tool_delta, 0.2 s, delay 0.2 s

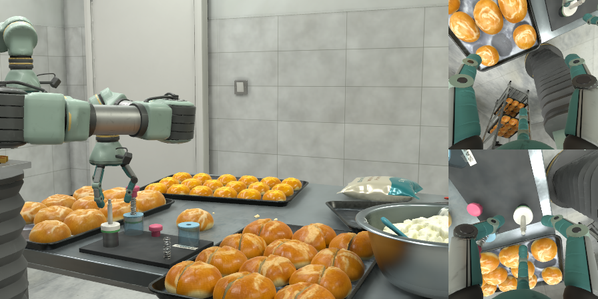R -297 318 1450, 0 100 0, -98 0 -22, 70, tips 0 -44 147, 37 21 147, -37 21 147. L -522 136 1492, 0 100 0, 92 0 -38, 142, tips 0 82 147, 71 -41 147, -71 -41 147. Camera 456, 0 13 99, 100 1 0

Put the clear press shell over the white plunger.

R511449449500500508502t500499500i502501500m498501500 L500499500
